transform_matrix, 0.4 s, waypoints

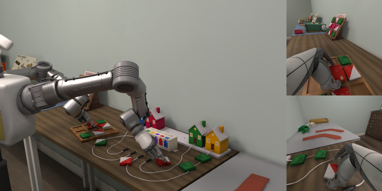R 340 -667 43, 37 -48 -80, -81 -58 -2, 51, tips 11 5 134, 17 97 136, 7 47 80, -11 44 71. L 529 -138 57, 50 -36 -79, -54 -84 3, 34, tips 13 -16 134, 16 -82 135, 7 -48 68, -11 -46 60. Base. Camera -885 -1223 745, 85 44 -29, 45 -89 -5
right matrix: 0.454 -0.813 0.365 0.340 -0.658 -0.582 -0.477 -0.667 0.601 -0.024 -0.799 0.043; gripper: 0.051; thumb: 0.011 0.005 0.134; index: 0.017 0.097 0.136; middle: 0.007 0.047 0.080; ring: -0.011 0.044 0.071
left matrix: 0.672 -0.544 0.501 0.529 -0.413 -0.838 -0.356 -0.138 0.614 0.033 -0.788 0.057; gripper: 0.034; thumb: 0.013 -0.016 0.134; index: 0.016 -0.082 0.135; middle: 0.007 -0.048 0.068; ring: -0.011 -0.046 0.060
base: 0.000 0.000 0.000

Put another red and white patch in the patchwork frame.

right matrix: 0.454 -0.813 0.365 0.340 -0.658 -0.582 -0.478 -0.667 0.601 -0.024 -0.799 0.043; gripper: 0.052; thumb: 0.012 0.005 0.134
left matrix: 0.684 -0.522 0.510 0.533 -0.396 -0.852 -0.342 -0.133 0.613 0.032 -0.789 0.045; gripper: 0.018; thumb: 0.013 -0.031 0.132; index: 0.018 -0.068 0.133
